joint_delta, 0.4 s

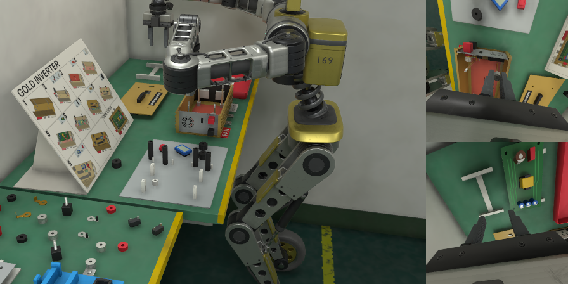R joints 91 50 -86 68 89 -95 -66, 536 -367 137, 0 0 -100, -99 10 0, 50. L joints 85 33 -79 122 90 -99 -9, 337 86 132, 0 0 -100, 99 -13 0, 13. Torso joints 366. Base. Camera 104 1457 710, 10 -87 -48, -99 -13 3

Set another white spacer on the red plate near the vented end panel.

R500500500499500500499500 L475466477479460522558487 B500500500
